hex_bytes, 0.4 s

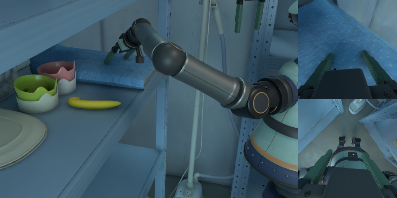R 351 308 1213, 0 100 0, 88 0 47, 80. L -123 452 1284, -44 68 58, 79 -1 61, 80. Camera 502, 0 44 90, 100 -1 0

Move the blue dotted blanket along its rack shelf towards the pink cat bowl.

80080080080080080000092A64B923800800800000
